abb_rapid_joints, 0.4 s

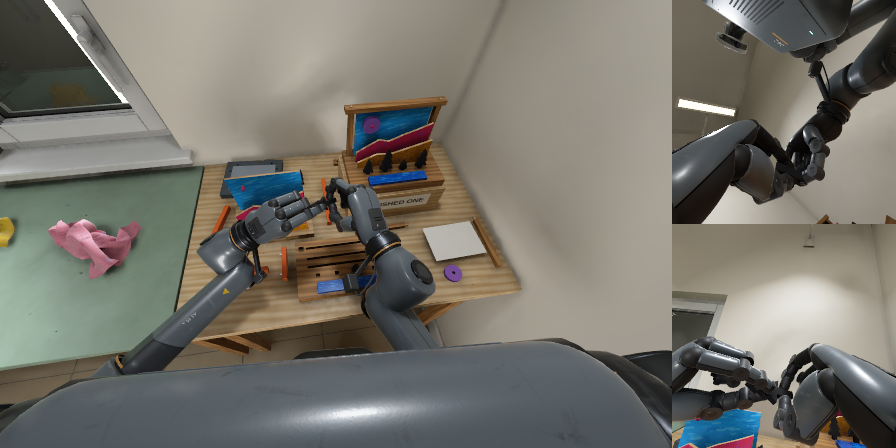R joints -30 14 -37 130 -60 -8 82, 433 -17 238, 65 58 -49, 67 -12 74, 0, tips 17 35 108, 25 56 109, 6 45 63, -14 43 56. L joints -5 39 -36 112 -18 51 20, 410 12 249, 51 -86 -7, 37 29 -88, 0, tips 15 -37 123, 24 -55 125, 6 -44 68, -13 -41 60. Torso joints 637. Base. Head -4 57. Camera 119 -5 638, 54 -4 -84, -8 -100 0
T_ROB_R: MoveAbsJ [-29.6,14.4,-37.3,129.9,-59.6,-8.2,82.0], vmax, fine, tool0;
T_ROB_R: g_MoveTo 0.0;
T_ROB_R: Set_thumb [17.3,35.1,107.6];
T_ROB_R: Set_index [24.7,55.7,108.7];
T_ROB_R: Set_middle [5.6,44.8,63.2];
T_ROB_R: Set_ring [-13.6,43.1,56.3];
T_ROB_L: MoveAbsJ [-5.4,38.8,-36.0,112.0,-17.6,50.6,20.4], vmax, fine, tool0;
T_ROB_L: g_MoveTo 0.0;
T_ROB_L: Set_thumb [14.9,-37.3,123.0];
T_ROB_L: Set_index [24.2,-55.4,124.8];
T_ROB_L: Set_middle [5.6,-43.8,67.7];
T_ROB_L: Set_ring [-13.3,-40.7,59.9];
Set_torso [637.5];
Set_base [0.0,0.0,0.0];
Set_head [-4.3,57.5];

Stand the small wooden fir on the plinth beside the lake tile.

T_ROB_R: MoveAbsJ [-29.6,14.6,-37.3,129.9,-59.5,-8.3,82.0], vmax, fine, tool0;
T_ROB_R: g_MoveTo 2.8;
T_ROB_R: Set_thumb [17.3,32.0,107.7];
T_ROB_R: Set_index [24.8,59.0,108.8];
T_ROB_R: Set_middle [5.6,44.8,63.1];
T_ROB_R: Set_ring [-13.4,42.7,56.7];
T_ROB_L: MoveAbsJ [-5.5,38.8,-35.9,112.1,-17.6,50.6,20.3], vmax, fine, tool0;
T_ROB_L: Set_thumb [20.4,-58.2,114.9];
T_ROB_L: Set_index [22.2,-34.4,114.8];
T_ROB_L: Set_middle [5.6,-44.9,64.2];
T_ROB_L: Set_ring [-13.4,-42.5,56.2];
